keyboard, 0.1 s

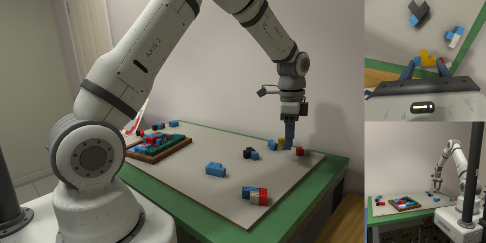R 313 277 680, 0 100 0, 48 0 88, 57. Base. Camera 363, -2 27 96, 100 8 0

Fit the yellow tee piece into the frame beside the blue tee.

> a19 r1 w13 q4 x10
